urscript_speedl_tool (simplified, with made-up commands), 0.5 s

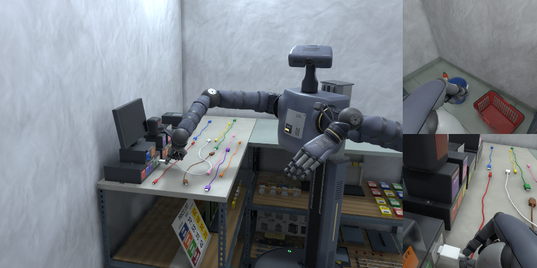R -158 601 1570, -47 86 17, 34 0 94, 0, tips 15 37 125, 16 54 126, 6 44 74, -10 40 66, -21 39 60. L 316 436 1089, -36 86 35, 70 0 71, 96, tips 15 12 123, 21 -106 124, 4 -106 125, -13 -107 122, -28 -104 102. Base. Camera 636, 0 29 96, 100 0 0

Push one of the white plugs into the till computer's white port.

right: speedl(in_tool([0.013, -0.009, 0.002, 0.00, 0.00, 0.00]), a=5)
right: rq_move(255)
right: set_thumb([0.003, 0.032, -0.014])
right: set_index([0.006, -0.032, -0.015])
right: set_middle([0.000, 0.000, -0.010])
right: set_ring([0.000, 0.000, -0.010])
right: set_little([0.001, 0.002, -0.010])
left: speedl(in_tool([0.000, 0.000, 0.000, 0.00, 0.00, 0.00]), a=5)
left: rq_move(0)
left: set_thumb([0.000, 0.000, 0.000])
left: set_index([0.000, 0.000, 0.000])
left: set_middle([0.000, 0.000, 0.000])
left: set_ring([0.000, 0.000, 0.000])
left: set_little([0.000, 0.000, 0.000])
set_base([0.000, 0.000, 0.000])
